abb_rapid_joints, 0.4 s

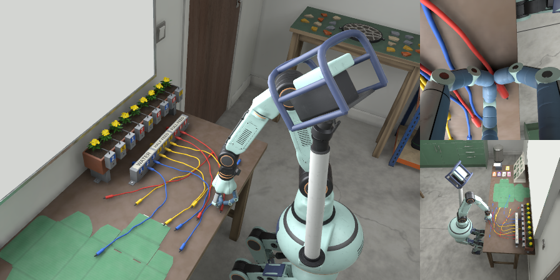R joints -16 9 139 5 21 -128, 270 106 2, -2 8 -100, -75 66 7, 2, tips 0 -3 133, 11 8 133, -10 5 132. Torso joints 137. Base. Camera -55 1090 1228, 29 -70 -65, -89 -44 8
MoveAbsJ [-15.8,8.8,138.9,5.1,21.2,-127.7], vmax, fine, tool0;
g_MoveTo 2.4;
Set_thumb [0.0,-3.0,132.9];
Set_index [10.7,8.2,132.8];
Set_middle [-9.8,5.2,131.7];
Set_torso [136.9];
Set_base [0.0,0.0,0.0];

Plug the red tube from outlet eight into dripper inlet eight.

MoveAbsJ [-16.0,4.9,138.3,4.2,25.6,-126.5], vmax, fine, tool0;
g_MoveTo 0.1;
Set_thumb [0.0,9.7,121.9];
Set_index [-7.0,-3.9,117.7];
Set_middle [6.3,-3.5,119.1];
Set_base [0.1,0.0,0.0];
